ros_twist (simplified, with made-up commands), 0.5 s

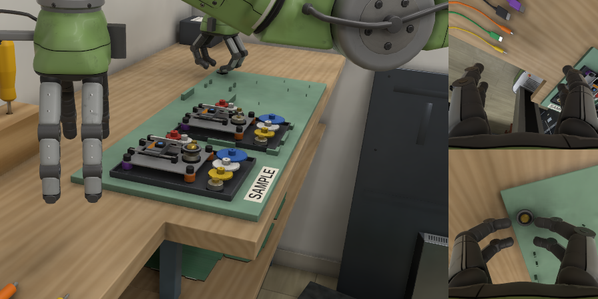R 608 -394 26, 0 0 -100, -99 13 0, 33, tips 18 -25 131, 18 24 131, -18 24 131, -18 -24 131. L 434 403 143, 0 0 -100, 51 -86 0, 126, tips 18 74 147, 18 -74 147, -18 -74 147, -18 74 147. Base. Camera 120 814 374, 32 -86 -40, -92 -38 6

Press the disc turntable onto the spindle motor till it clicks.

right_twist: {linear: {x: -0.005, y: 0.003, z: -0.013}, angular: {x: 0.00, y: 0.00, z: 0.00}}
right_gripper: {position: 0.033}
right_thumb: {thumb_x: 0.000, thumb_y: 0.000, thumb_z: 0.000}
right_index: {index_x: 0.000, index_y: 0.000, index_z: 0.000}
right_middle: {middle_x: 0.000, middle_y: 0.000, middle_z: 0.000}
right_ring: {ring_x: 0.000, ring_y: 0.000, ring_z: 0.000}
left_twist: {linear: {x: 0.000, y: 0.000, z: 0.000}, angular: {x: 0.00, y: 0.00, z: 0.00}}
left_gripper: {position: 0.126}
left_thumb: {thumb_x: 0.000, thumb_y: 0.000, thumb_z: 0.000}
left_index: {index_x: 0.000, index_y: 0.000, index_z: 0.000}
left_middle: {middle_x: 0.000, middle_y: 0.000, middle_z: 0.000}
left_ring: {ring_x: 0.000, ring_y: 0.000, ring_z: 0.000}
cmd_vel: {linear: {x: 0.000, y: 0.000}, angular: {z: 0.000}}
